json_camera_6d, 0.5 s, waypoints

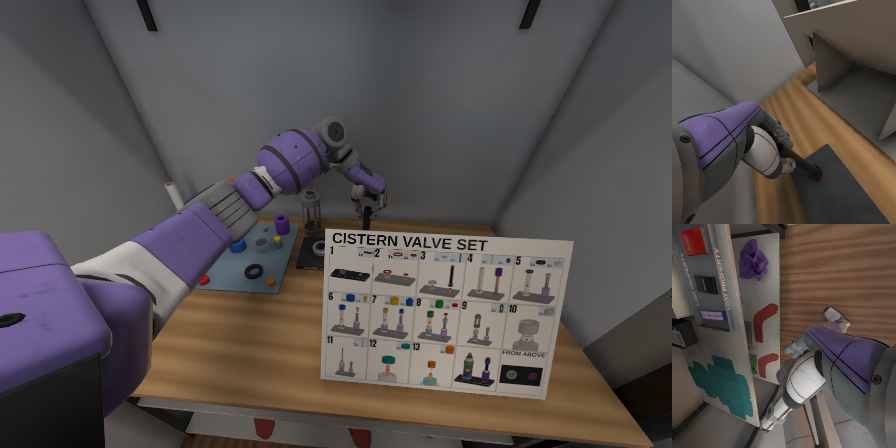R 121 586 321, -75 -30 59, 22 74 64, 96, tips 15 -12 123, 21 106 124, 4 106 125, -13 107 122. L 85 -28 605, 1 79 61, -99 -7 11, 14, tips 16 -31 124, 24 -60 125, 5 -60 126, -10 -43 56. Base. Head 35 37. Camera 1337, 0 -79 -61
{"right": {"position": [0.121, 0.586, 0.321], "rotation": [0.629, -0.606, 0.487, 0.215, 0.738, 0.640], "gripper": 0.096, "thumb": [0.015, -0.012, 0.123], "index": [0.021, 0.106, 0.124], "middle": [0.004, 0.106, 0.125], "ring": [-0.013, 0.107, 0.122]}, "left": {"position": [0.085, -0.028, 0.605], "rotation": [-0.131, 0.605, -0.785, -0.991, -0.073, 0.108], "gripper": 0.014, "thumb": [0.016, -0.031, 0.124], "index": [0.024, -0.060, 0.125], "middle": [0.005, -0.060, 0.126], "ring": [-0.010, -0.043, 0.056]}, "base": [0.000, 0.000, 0.000], "head": [0.610, 0.653]}

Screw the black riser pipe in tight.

{"right": {"position": [0.120, 0.586, 0.321], "rotation": [0.629, -0.606, 0.487, 0.215, 0.738, 0.640], "gripper": 0.096, "thumb": [0.015, -0.012, 0.123], "index": [0.021, 0.106, 0.124], "middle": [0.004, 0.106, 0.125], "ring": [-0.013, 0.107, 0.122]}, "left": {"position": [0.085, -0.029, 0.606], "rotation": [0.523, 0.522, -0.674, -0.852, 0.317, -0.416], "gripper": 0.028, "thumb": [0.015, -0.024, 0.124], "index": [0.024, -0.068, 0.125], "middle": [0.005, -0.068, 0.125], "ring": [-0.010, -0.042, 0.061]}, "base": [0.000, 0.000, 0.000], "head": [0.609, 0.653]}
